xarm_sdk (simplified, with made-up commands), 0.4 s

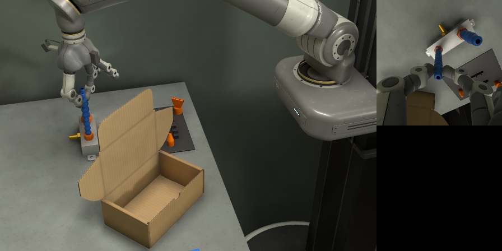R 667 -190 179, 0 0 -100, -66 -75 0, 12, tips 0 -20 175, 30 120 161, 0 15 176, -30 120 161. Base. Camera 719 1132 1040, -20 -77 -60, -96 27 -2
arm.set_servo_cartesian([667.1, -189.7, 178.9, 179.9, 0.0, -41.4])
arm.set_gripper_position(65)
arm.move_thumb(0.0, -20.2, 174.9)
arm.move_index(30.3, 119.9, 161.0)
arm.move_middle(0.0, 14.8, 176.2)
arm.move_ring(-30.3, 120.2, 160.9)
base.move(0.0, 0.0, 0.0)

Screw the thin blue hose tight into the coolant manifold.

arm.set_servo_cartesian([666.6, -188.4, 179.1, 180.0, 0.0, -32.8])
arm.set_gripper_position(0)
arm.move_thumb(0.0, 6.0, 163.0)
arm.move_index(30.3, 105.8, 170.4)
arm.move_middle(0.0, -20.9, 156.3)
arm.move_ring(-30.3, 105.6, 170.8)
